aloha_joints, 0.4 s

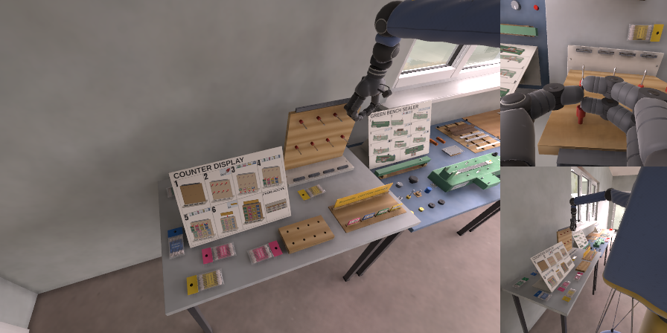R joints 111 44 -123 71 -76 19 10, 907 -523 1080, 2 0 -100, -26 97 0, 0, tips 0 -11 159, 15 8 161, -15 8 160. Torso joints 776. Base. Camera 140 -14 1594, 71 -5 -71, -8 -100 0
[1.931, 0.766, -2.147, 1.231, -1.334, 0.337, 0.174, 0.00, 0.000, -0.011, 0.159, 0.015, 0.008, 0.161, -0.015, 0.008, 0.160, 0.776, 0.000, 0.000, 0.000]

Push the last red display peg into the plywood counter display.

[1.942, 0.797, -2.141, 1.279, -1.339, 0.319, 0.189, 0.00, 0.000, -0.008, 0.157, 0.015, 0.003, 0.158, -0.015, 0.006, 0.158, 0.776, 0.000, 0.000, 0.000]
